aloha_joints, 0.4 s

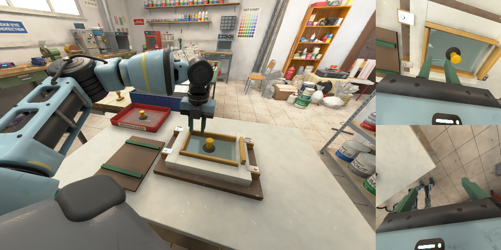R joints 4 123 38 112 121 -87 38, 428 -349 197, 0 0 -100, 0 -100 0, 110. L joints 141 45 -103 99 106 -90 73, 519 237 129, 0 -1 -100, 34 -94 1, 32. Torso joints 384. Base. Camera 194 51 422, 66 46 -59, 57 -82 0
[2.460, 0.777, -1.797, 1.725, 1.852, -1.571, 1.266, 0.29, 0.078, 2.153, 0.657, 1.947, 2.115, -1.518, 0.670, 1.00, 0.384, 0.000, 0.000, 0.000]

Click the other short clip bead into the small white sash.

[2.407, 0.491, -1.755, 1.509, 1.867, -1.559, 1.339, 0.29, 0.078, 2.151, 0.657, 1.947, 2.115, -1.518, 0.669, 1.00, 0.384, 0.000, 0.000, 0.000]
